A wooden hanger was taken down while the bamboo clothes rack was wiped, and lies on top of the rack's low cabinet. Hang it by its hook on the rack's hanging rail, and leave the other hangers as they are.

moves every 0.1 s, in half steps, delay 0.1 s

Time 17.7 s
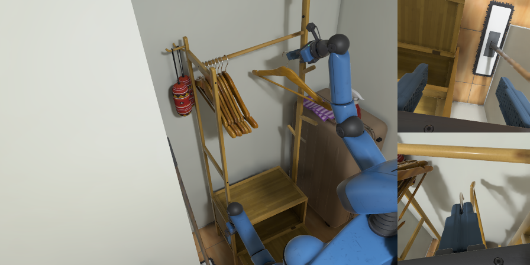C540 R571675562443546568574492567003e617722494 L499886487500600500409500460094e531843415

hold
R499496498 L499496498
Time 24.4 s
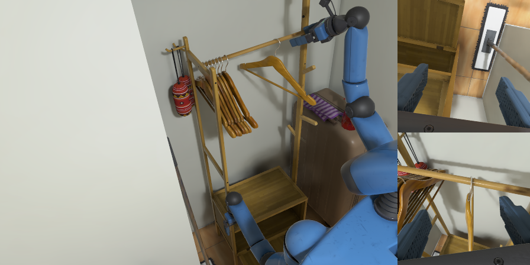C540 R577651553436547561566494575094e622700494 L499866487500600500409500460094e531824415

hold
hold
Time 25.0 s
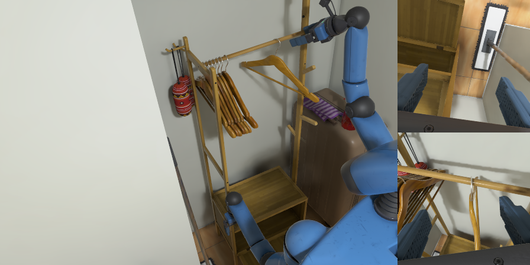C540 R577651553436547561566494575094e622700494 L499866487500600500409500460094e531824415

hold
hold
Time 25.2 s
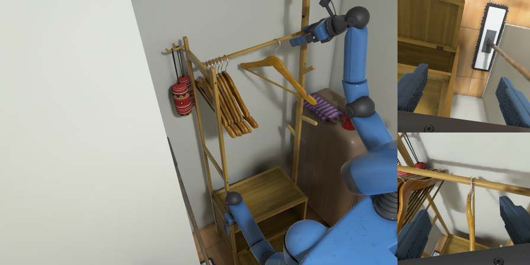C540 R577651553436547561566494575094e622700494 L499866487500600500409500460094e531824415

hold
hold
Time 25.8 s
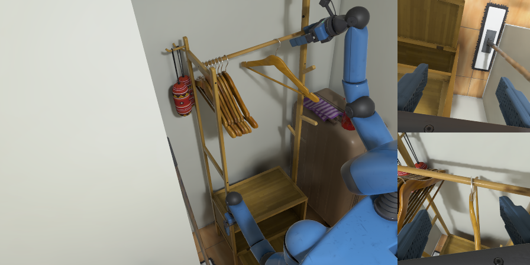C540 R577651553436547561566494575094e622700494 L499866487500600500409500460094e531824415

hold
hold
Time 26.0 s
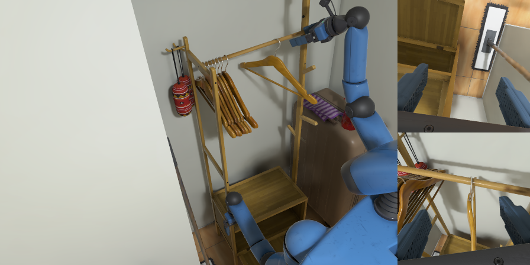C540 R577651553436547561566494575094e622700494 L499866487500600500409500460094e531824415

hold
hold
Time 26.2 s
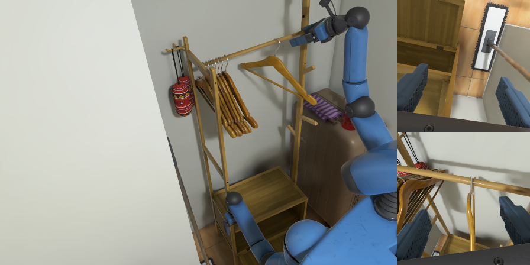C540 R577651553436547561566494575094e622700494 L499866487500600500409500460094e531824415

hold
hold
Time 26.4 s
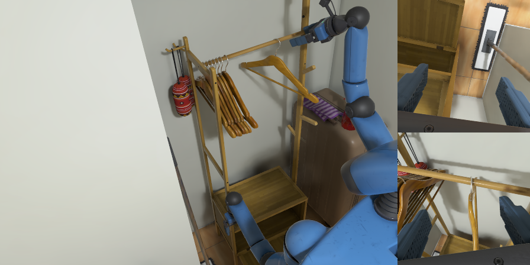C540 R577651553436547561566494575094e622700494 L499866487500600500409500460094e531824415

hold
hold
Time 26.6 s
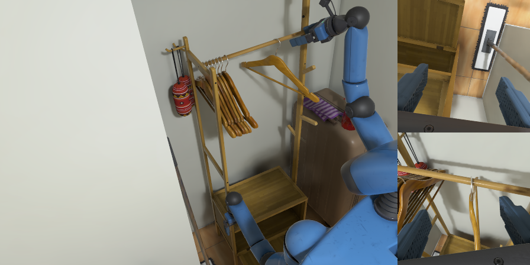C540 R577651553436547561566494575094e622700494 L499866487500600500409500460094e531824415

hold
hold
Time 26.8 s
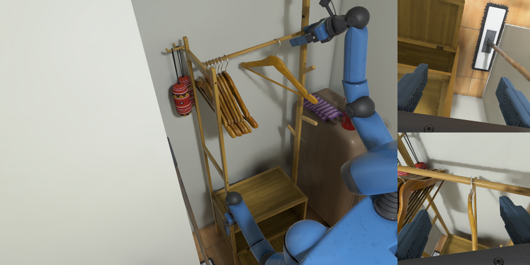C540 R577651553436547561566494575094e622700494 L499866487500600500409500460094e531824415

hold
hold
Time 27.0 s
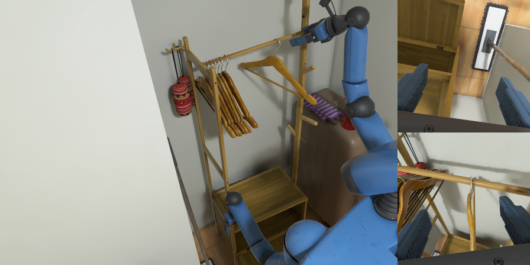C540 R577651553436547561566494575094e622700494 L499866487500600500409500460094e531824415

hold
hold
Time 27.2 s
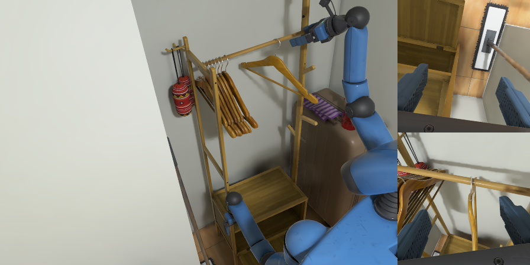C540 R577651553436547561566494575094e622700494 L499866487500600500409500460094e531824415

hold
hold
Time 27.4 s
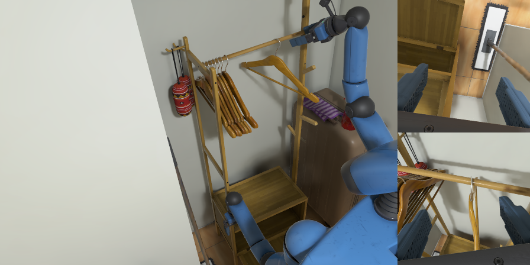C540 R577651553436547561566494575094e622700494 L499866487500600500409500460094e531824415

hold
hold
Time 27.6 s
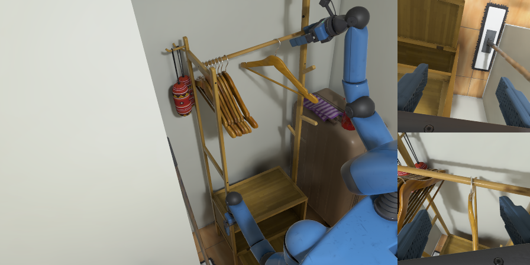C540 R577651553436547561566494575094e622700494 L499866487500600500409500460094e531824415

hold
hold
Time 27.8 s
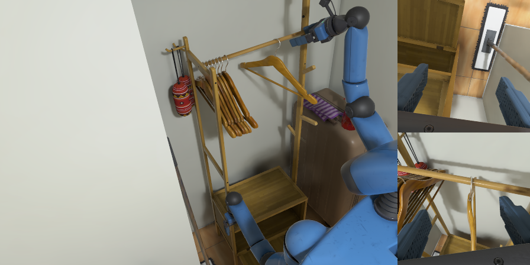C540 R577651553436547561566494575094e622700494 L499866487500600500409500460094e531824415

hold
hold
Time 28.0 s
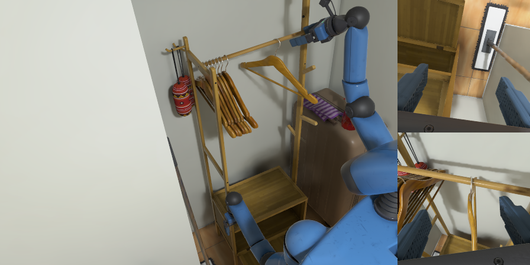C540 R577651553436547561566494575094e622700494 L499866487500600500409500460094e531824415

hold
hold
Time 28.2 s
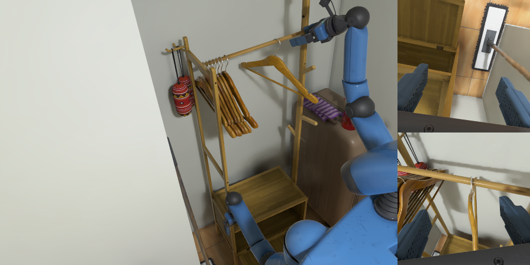C540 R577651553436547561566494575094e622700494 L499866487500600500409500460094e531824415

done
